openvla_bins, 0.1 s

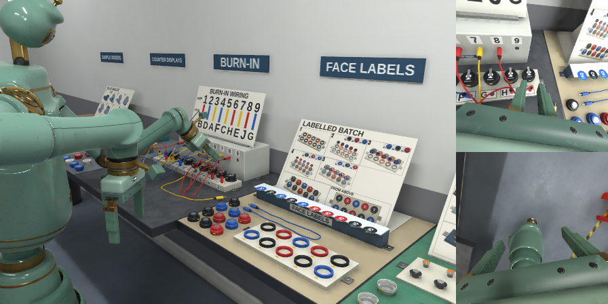R -218 157 805, 0 96 28, -20 27 -94, 110. L -50 13 1382, 64 60 47, 40 25 -88, 21. Base. Camera 528, -1 -96 -28

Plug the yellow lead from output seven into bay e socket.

128 128 128 128 128 128 255 130 135 110 129 136 130 48 128 128 128
